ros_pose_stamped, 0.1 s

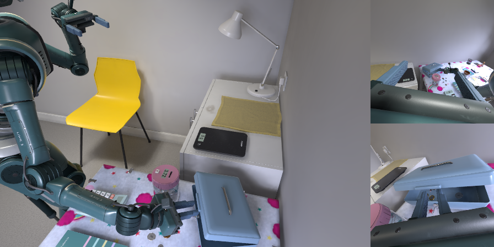R 419 -631 100, 94 -1 -34, -7 -98 -17, 22. L 335 -36 523, 37 -92 -16, -93 -36 -7, 110. Camera 140 -1072 757, 41 73 -55, 87 -49 0
right_pose: {position: {x: 0.4190, y: -0.6308, z: 0.0996}, orientation: {x: -0.815, y: 0.078, z: -0.572, w: 0.048}}
right_gripper: {position: 0.0216}
left_pose: {position: {x: 0.3346, y: -0.0362, z: 0.5230}, orientation: {x: 0.614, y: -0.449, z: 0.551, w: 0.344}}
left_gripper: {position: 0.1100}

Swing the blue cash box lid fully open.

right_pose: {position: {x: 0.4259, y: -0.6326, z: 0.1162}, orientation: {x: -0.795, y: 0.144, z: -0.581, w: 0.098}}
left_pose: {position: {x: 0.3348, y: -0.0361, z: 0.5229}, orientation: {x: 0.614, y: -0.448, z: 0.551, w: 0.344}}
